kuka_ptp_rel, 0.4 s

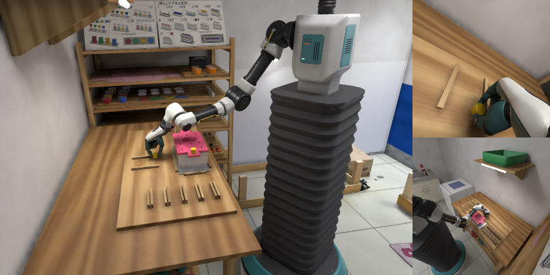R joints 20 21 63 -7 -57 47, 514 -486 43, 0 0 -100, 67 -74 0, 7, tips 15 31 124, 16 61 125, 7 44 67, -10 40 60, -21 40 54. Torso joints 455. Base. Camera 1171 526 630, -64 -66 -39, -71 70 -2

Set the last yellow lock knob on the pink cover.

PTP_REL {A1 -0.61, A2 3.59, A3 14.39, A4 4.42, A5 -13.72, A6 -2.15}
GRIP(0.0)
SET_middle({middle_x 0.1, middle_y 0.1, middle_z -4.2})
SET_ring({ring_x -0.9, ring_y 1.5, ring_z -2.0})
SET_little({little_x -0.3, little_y 1.3, little_z -2.8})
